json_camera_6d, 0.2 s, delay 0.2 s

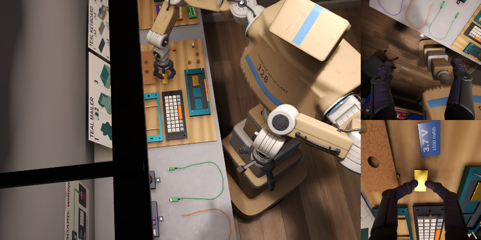R -74 -211 1869, 4 41 91, 100 -5 -3, 14, tips 0 -14 145, 0 16 145. L 240 156 1198, 4 42 91, -56 -74 37, 126, tips 0 75 146, 0 -74 147. Base. Camera 1633, -3 -42 -91
{"right": {"position": [-0.074, -0.211, 1.869], "rotation": [-0.030, -0.909, 0.416, 0.999, -0.045, -0.026], "gripper": 0.014, "thumb": [0.000, -0.014, 0.145], "index": [0.000, 0.016, 0.145]}, "left": {"position": [0.240, 0.156, 1.198], "rotation": [-0.829, 0.520, -0.207, -0.558, -0.745, 0.366], "gripper": 0.126, "thumb": [0.000, 0.075, 0.146], "index": [0.000, -0.074, 0.147]}, "base": [0.000, 0.000, 0.000]}

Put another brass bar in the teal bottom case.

{"right": {"position": [-0.074, -0.226, 1.835], "rotation": [-0.030, -0.909, 0.416, 0.999, -0.045, -0.027], "gripper": 0.000, "thumb": [0.000, -0.001, 0.139], "index": [0.000, -0.004, 0.136]}, "left": {"position": [0.240, 0.156, 1.198], "rotation": [-0.829, 0.519, -0.208, -0.558, -0.745, 0.365], "gripper": 0.126, "thumb": [0.000, 0.075, 0.146], "index": [0.000, -0.074, 0.147]}, "base": [0.000, 0.000, 0.000]}
